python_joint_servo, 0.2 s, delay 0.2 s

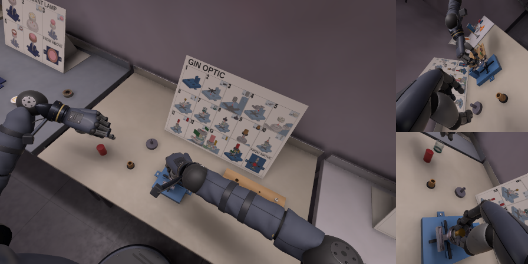R joints 81 22 -105 107 51 -45 43, 450 66 972, 1 0 -100, 53 85 0, 8, tips 12 35 124, 24 55 125, 7 60 125, -10 42 56, -22 42 51. L joints -8 35 29 112 97 -87 -76, 408 325 1032, 38 -31 -87, -21 89 -41, 22, tips 15 -21 124, 15 -73 125, 7 -43 74, -10 -40 66, -22 -39 59. Torso joints 805. Camera 216 -89 1647, 53 22 -82, 53 -84 12
right.servo_j([1.405, 0.382, -1.826, 1.869, 0.882, -0.787, 0.750])
right.gripper.move(0.008)
right.move_thumb(0.012, 0.035, 0.124)
right.move_index(0.024, 0.055, 0.125)
right.move_middle(0.007, 0.060, 0.125)
right.move_ring(-0.010, 0.042, 0.056)
right.move_little(-0.022, 0.042, 0.051)
left.servo_j([-0.143, 0.605, 0.510, 1.958, 1.688, -1.522, -1.325])
left.gripper.move(0.022)
left.move_thumb(0.015, -0.021, 0.124)
left.move_index(0.015, -0.073, 0.125)
left.move_middle(0.007, -0.043, 0.074)
left.move_ring(-0.010, -0.040, 0.066)
left.move_little(-0.022, -0.039, 0.059)
torso.move(0.805)

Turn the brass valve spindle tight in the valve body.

right.servo_j([1.256, 0.250, -1.706, 1.915, 0.568, -1.407, 1.502])
right.gripper.move(0.000)
right.move_thumb(0.022, 0.061, 0.113)
right.move_index(0.021, 0.046, 0.121)
right.move_middle(0.005, 0.045, 0.118)
right.move_ring(-0.010, 0.043, 0.056)
right.move_little(-0.021, 0.041, 0.051)
left.servo_j([-0.141, 0.607, 0.508, 1.962, 1.687, -1.521, -1.319])
left.move_thumb(0.015, -0.022, 0.124)
left.move_middle(0.006, -0.043, 0.073)
left.move_ring(-0.010, -0.041, 0.066)
left.move_little(-0.022, -0.039, 0.060)
torso.move(0.804)
